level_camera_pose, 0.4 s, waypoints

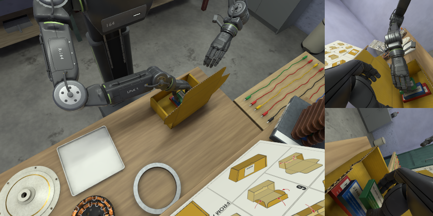R 135 704 446, 32 91 -28, 78 -8 62, 40, tips 12 13 104, 18 65 105, 4 65 106, -10 58 102, -23 62 92. L 228 560 535, -20 93 -31, 50 37 78, 62, tips 13 -2 104, 17 -76 105, 4 -77 105, -10 -77 102, -23 -78 90. Base. Camera 778, 5 88 48, 100 -6 0
R534676362532591472578492562040t500500500i500500500m500500500r500500500l500500500 L557640384480593469550537578062t500500500i500500500m500500500r500500500l500500500 B500500500

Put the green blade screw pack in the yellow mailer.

R534683361531591471578492562025t501520496i500488497m500492498l500499500
